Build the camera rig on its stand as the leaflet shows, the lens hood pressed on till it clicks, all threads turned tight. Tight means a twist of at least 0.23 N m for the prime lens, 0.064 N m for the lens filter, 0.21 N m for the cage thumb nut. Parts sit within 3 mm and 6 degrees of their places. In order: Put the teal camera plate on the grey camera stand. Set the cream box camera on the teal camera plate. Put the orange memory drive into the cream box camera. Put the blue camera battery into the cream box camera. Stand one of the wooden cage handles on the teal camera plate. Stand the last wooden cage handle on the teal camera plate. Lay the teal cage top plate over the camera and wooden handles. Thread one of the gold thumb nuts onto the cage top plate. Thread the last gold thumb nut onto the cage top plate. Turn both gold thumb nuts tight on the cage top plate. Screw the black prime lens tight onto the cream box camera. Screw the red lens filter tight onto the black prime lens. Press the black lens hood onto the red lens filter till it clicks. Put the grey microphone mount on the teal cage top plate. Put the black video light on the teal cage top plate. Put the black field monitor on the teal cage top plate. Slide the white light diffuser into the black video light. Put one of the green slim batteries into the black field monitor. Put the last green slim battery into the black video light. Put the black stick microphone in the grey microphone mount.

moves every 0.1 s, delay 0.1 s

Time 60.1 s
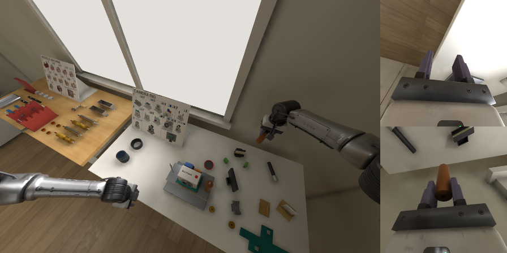C553 R602638349500600500409500541031e615568271 L434675278500600500516500599045e364586269

R499440500500500500500
R500442500
R500445500e497472497
R500456500
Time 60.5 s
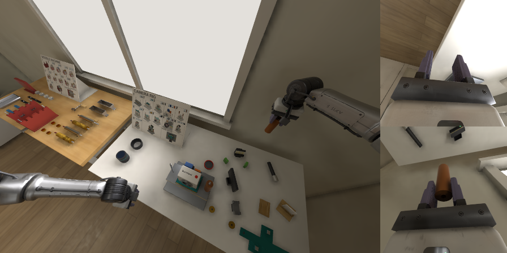C553 R602611349500600500409500541031e617555269 L434675278500600500516500599045e364586269

R499470501
R500485500
hold
hold
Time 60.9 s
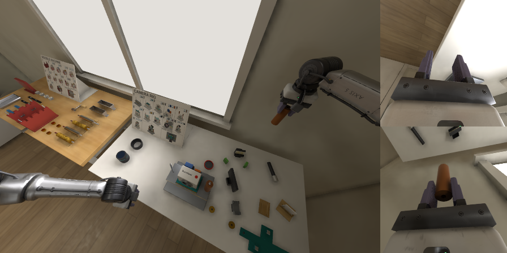C553 R602597349500600500409500541031e615549268 L434675278500600500516500599045e365586269

hold
R487502496
R473504492
R460506487
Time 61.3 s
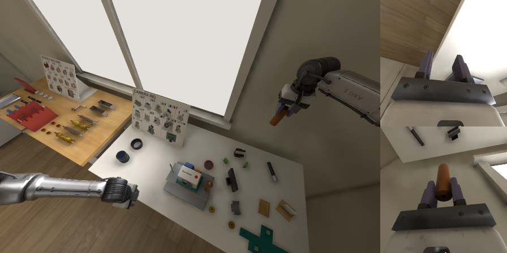C553 R598598348500600500409500541031e615548268 L434675278500600500516500599045e364586269

R451507484
R446507483e493493503
R444508483e489492506
R444508482
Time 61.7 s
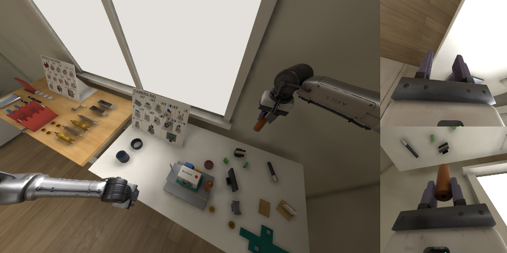C553 R577601341501600500409500541031e614546268 L434675278500600500516500599045e364586269

R444507482
R444507482
R444508483
R445508483e474495515
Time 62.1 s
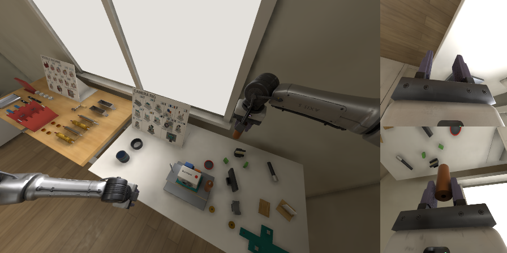C553 R552604333501600500409500541031e608544272 L434675278500600500516500599045e364586269

R444508482500501501500e471494515
R445507482
R445508482
R445508483
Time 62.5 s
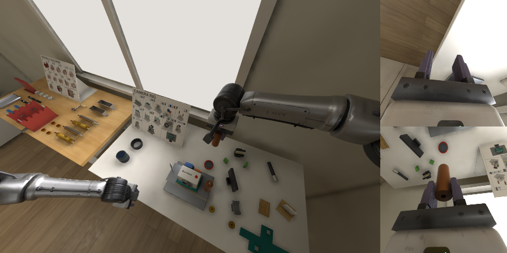C553 R528608325500600500409500542031e595542279 L434675278500600500516500599045e364586269

R444507483
R444508482e457499513
R445509482e455499511
R446510483
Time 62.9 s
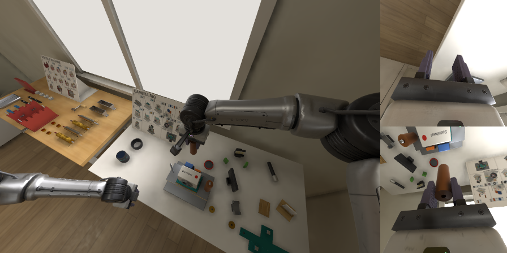C553 R503612317500600500409500542031e578543285 L434675278500600500516500599045e364586269

R448512484
R457514486
R468515490
R483517494
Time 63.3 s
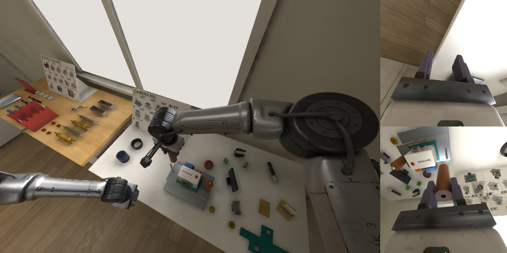C553 R483617310500600500409500542031e559546289 L434675278500600500516500599045e365586269

R493517498
R499510500
R500503500
hold
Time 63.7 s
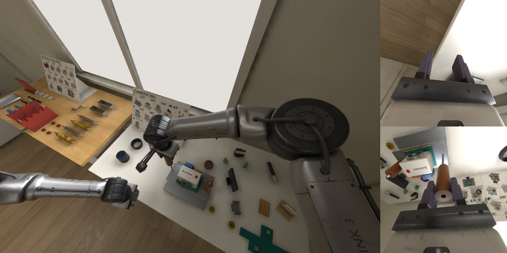C553 R480623309500600500409500542031e554550290 L434675278500600500516500599045e365586269

hold
R500504500
R501508500
R500510500
R500509500
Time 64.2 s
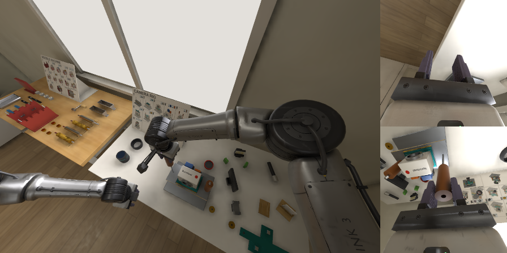C553 R480625309500600500409500542031e554551290 L434675278500600500516500599045e364586269

R500505500
R500502500
hold
hold
R500513500
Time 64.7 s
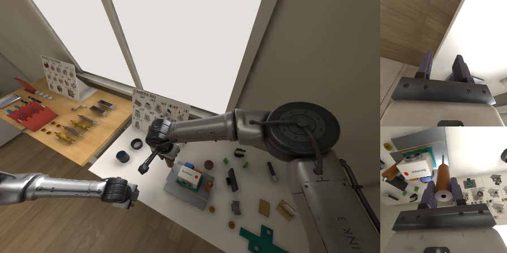C553 R480627309500600500409500542031e554552290 L434675278500600500516500599045e364586269

R500528500e494513502
R500537500
R500539500
R500540500
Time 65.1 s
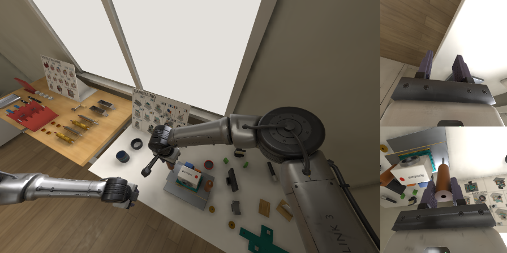C553 R480637309500600500409500542031e552557291 L434675278500600500516500599045e364586269

R500539500
R500531500
R500521500
R500511500
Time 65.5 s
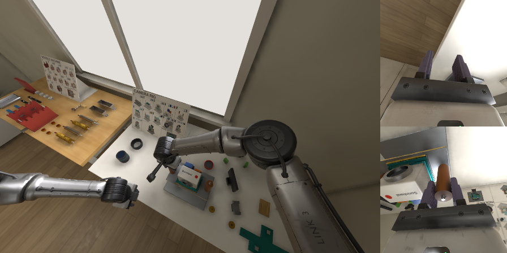C553 R480654309500600500409500542031e550568292 L434675278500600500516500599045e364586269

hold
R500502500500500500500
hold
R500502500500500500510
R500502500500500500509
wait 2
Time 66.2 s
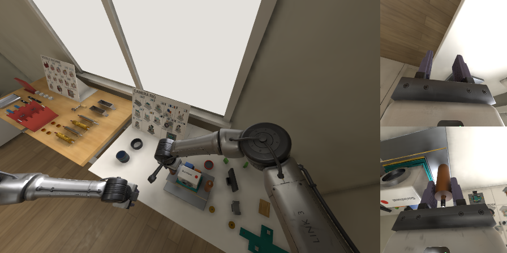C553 R480656309500600500409500542031e549570292 L434675278500600500516500599045e364586269

hold
hold
R500497500
R500487500
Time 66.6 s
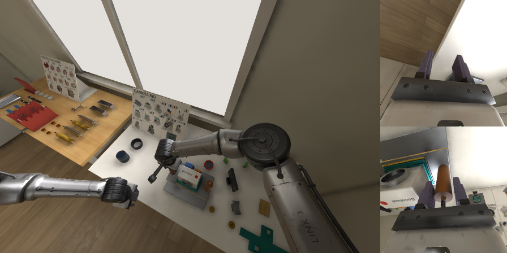C553 R480657309500600500409500542040e549570292 L434675278500600500516500599045e364586269

R500476500
R500467500
R500461500
R500455501e506469497
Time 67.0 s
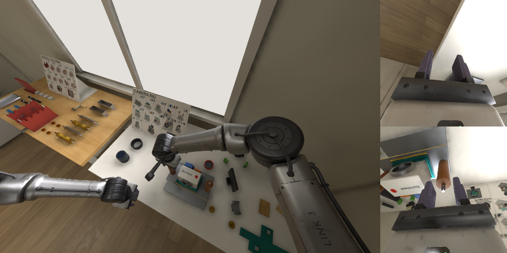C553 R480645309500600500409500542040e551564292 L434675278500600500516500599045e364586269

R500453500
R500461500
R500473500
R500486500
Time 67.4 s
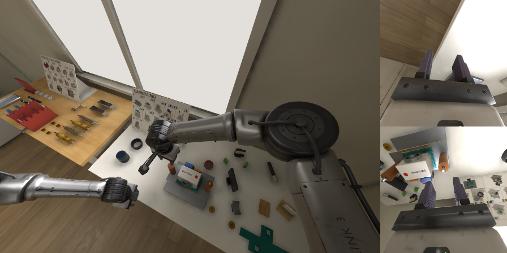C553 R480627309500600500409500542040e554552290 L434675278500600500516500599045e364586269

hold
hold
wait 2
R513504498500500500530
R528508497
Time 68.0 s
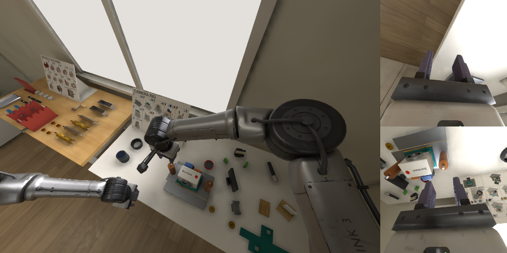C553 R480625309500600500409500542040e554550290 L434675278500600500516500599045e364586269

R543512496
R553516495e546498495
R557517494
R558517494
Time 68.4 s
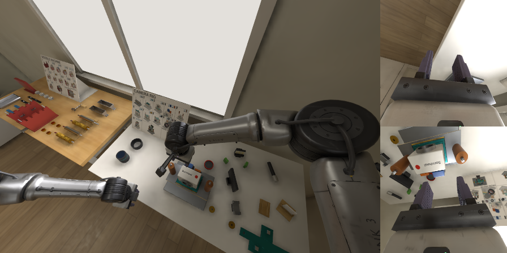C553 R497630308500600500409500542057e569550289 L434675278500600500516500599045e364586269

R558518494
R558518493
R557518491e545503482
R556518488
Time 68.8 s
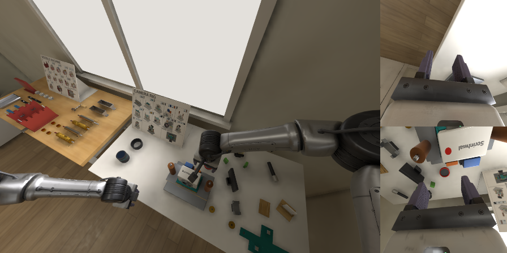C553 R523638305500600500409500542070e591552283 L434675278500600500516500599045e364586269

R554519484
R552521478e548520472
R548523472e551533466
R545524467e548532462
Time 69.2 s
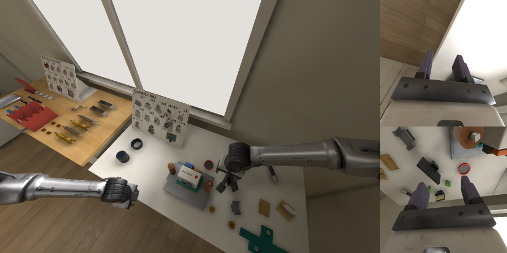C553 R547646298500600500409500541070e612557273 L434675278500600500516500599045e364586269

R541524463e544531458
R537524460e539533454
R534525457e536530451
R533524455e531524449
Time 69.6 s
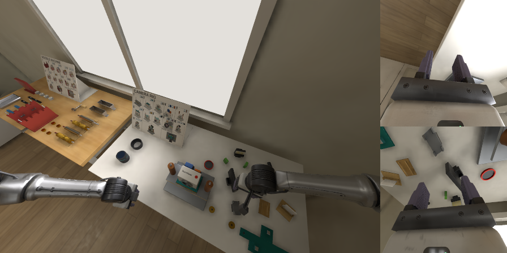C553 R565657282500600500409500542070e631572254 L434675278500600500516500599045e364586269

R532524455e527520447
R531525454e522521444
R530526454e519516443
R530528456e513512447
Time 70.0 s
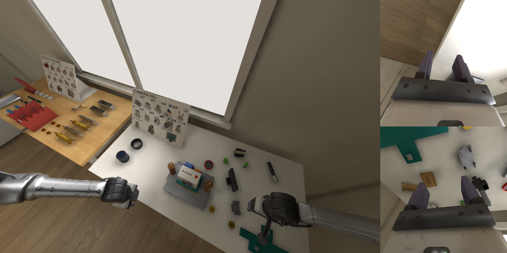C553 R579668262500600500409500542070e644582231 L434675278500600500516500599045e364586269

R526528463e509508457
R521527470
R513524482
R506519493
